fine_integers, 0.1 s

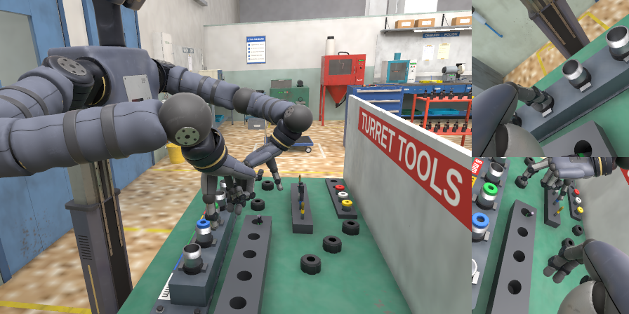R 479 -327 229, 0 0 -100, 26 96 0, 52, tips 15 13 125, 23 80 125, 6 80 126, -10 41 66, -21 39 59. L 479 -21 160, 0 0 -100, 99 15 0, 96, tips 15 12 123, 24 -106 124, 6 -106 125, -10 -40 66, -21 -39 60. Base. Camera 646 -811 494, -27 92 -29, 96 27 -4
47870,-32713,22943,-4158,-31130,-23,5154,1516,1346,12462,2344,8001,12537,606,7999,12574,-966,4050,6619,-2142,3950,5935,47922,-2119,16038,20402,23832,-36,9600,1518,1214,12303,2383,-10582,12398,615,-10622,12519,-970,-3986,6617,-2100,-3943,5991,0,0,0

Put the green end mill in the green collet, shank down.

47867,-32702,22951,-4158,-31131,-21,5172,1509,1377,12460,2342,8020,12538,602,7993,12572,-967,4054,6634,-2127,3894,5869,47965,-2235,15823,20350,23877,-36,9102,1519,465,12403,2383,-9392,12499,615,-9769,12519,-971,-3986,6615,-2078,-3944,6007,0,1,-3
